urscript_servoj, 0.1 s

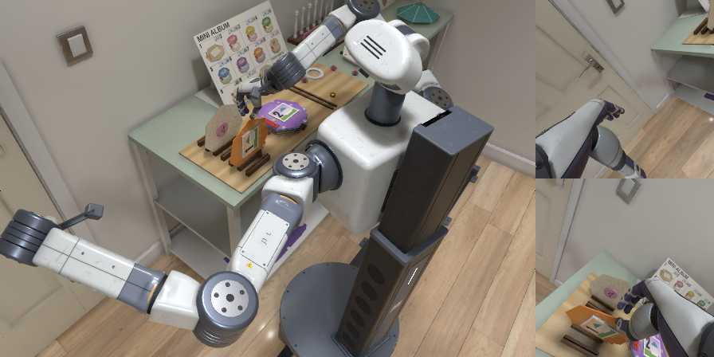R joints 114 6 -91 115 69 -85 97, 425 114 211, 10 2 -99, 96 25 10, 13, tips 15 33 124, 23 60 125, 6 61 125, -10 40 66, -22 39 60. L joints 84 125 -68 86 114 -77 -37, 229 703 223, 0 0 -100, -100 0 0, 96, tips 15 12 123, 21 -106 124, 4 -106 125, -13 -107 122, -28 -104 102. Torso joints 577. Base. Camera -374 631 925, 55 -41 -72, -58 -81 1
servoj([1.9868, 0.1073, -1.5948, 2.0008, 1.2081, -1.4834, 1.6934]) # right
rq_move(221) # right
set_thumb([0.015, 0.033, 0.124]) # right
set_index([0.023, 0.060, 0.125]) # right
set_middle([0.006, 0.061, 0.125]) # right
set_ring([-0.010, 0.040, 0.066]) # right
set_little([-0.022, 0.039, 0.060]) # right
servoj([1.4693, 2.1730, -1.1891, 1.5006, 1.9942, -1.3497, -0.6390]) # left
rq_move(0) # left
set_thumb([0.015, 0.012, 0.123]) # left
set_index([0.021, -0.106, 0.124]) # left
set_middle([0.004, -0.106, 0.125]) # left
set_ring([-0.013, -0.107, 0.122]) # left
set_little([-0.028, -0.104, 0.102]) # left
set_torso([0.577])
set_base([0.000, 0.000, 0.0000])

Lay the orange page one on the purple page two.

servoj([1.9510, 0.1005, -1.6323, 2.0241, 1.1545, -1.4742, 1.7321]) # right
rq_move(227) # right
set_thumb([0.015, 0.035, 0.124]) # right
set_index([0.023, 0.058, 0.125]) # right
set_middle([0.006, 0.059, 0.125]) # right
set_ring([-0.010, 0.040, 0.067]) # right
set_little([-0.021, 0.039, 0.060]) # right
set_base([0.000, 0.000, 0.0002])
